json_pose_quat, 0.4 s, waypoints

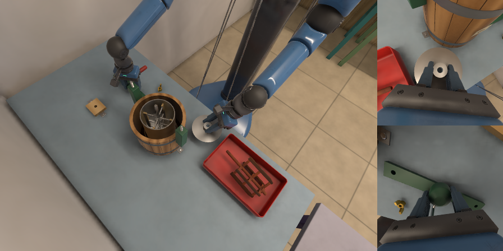R 525 -256 33, 0 0 -100, 58 -81 0, 51. L 448 135 72, 45 -35 -82, -61 -79 0, 33. Base. Camera 748 263 739, -33 -25 -91, -68 73 5
{"right": {"position": [0.525, -0.256, 0.033], "rotation": [0.000, 0.953, 0.304, -0.001], "gripper": 0.051}, "left": {"position": [0.448, 0.135, 0.072], "rotation": [0.096, 0.902, -0.310, 0.285], "gripper": 0.033}, "base": [0.000, 0.000, 0.000]}

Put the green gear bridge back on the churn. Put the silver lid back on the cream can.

{"right": {"rotation": [0.000, 0.952, 0.305, 0.000], "gripper": 0.041}, "left": {"position": [0.443, 0.130, 0.192], "rotation": [0.095, 0.900, -0.310, 0.292], "gripper": 0.001}}
